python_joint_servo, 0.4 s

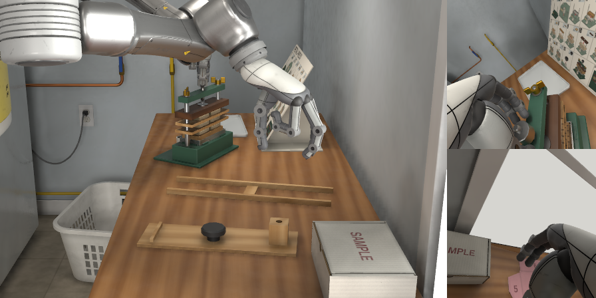R joints 91 69 -87 111 63 -81 97, 703 -296 302, 0 0 -100, 86 -51 0, 66, tips 12 10 134, 26 92 136, 7 92 135, -11 44 71. L joints 96 90 -111 116 71 -90 137, 549 559 232, 0 0 -100, 3 -100 0, 39, tips 14 -23 134, 26 -79 135, 7 -78 135, -11 -44 71. Torso joints 733. Base. Camera 584 -1365 639, 1 95 -31, 100 -1 0
right.servo_j([1.580, 1.198, -1.511, 1.940, 1.093, -1.408, 1.689])
right.gripper.move(0.066)
right.move_thumb(0.012, 0.010, 0.134)
right.move_index(0.026, 0.092, 0.136)
right.move_middle(0.007, 0.092, 0.135)
right.move_ring(-0.011, 0.044, 0.071)
left.servo_j([1.671, 1.575, -1.940, 2.023, 1.237, -1.567, 2.387])
left.gripper.move(0.039)
left.move_thumb(0.014, -0.023, 0.134)
left.move_index(0.026, -0.079, 0.135)
left.move_middle(0.007, -0.078, 0.135)
left.move_ring(-0.011, -0.044, 0.071)
torso.move(0.733)
base.move(0.000, 0.000, 0.000)

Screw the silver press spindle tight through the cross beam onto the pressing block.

left.servo_j([1.671, 1.576, -1.940, 2.023, 1.237, -1.567, 2.386])
left.gripper.move(0.028)
left.move_thumb(0.015, -0.027, 0.134)
left.move_index(0.026, -0.072, 0.135)
left.move_middle(0.007, -0.070, 0.135)
left.move_ring(-0.011, -0.044, 0.070)
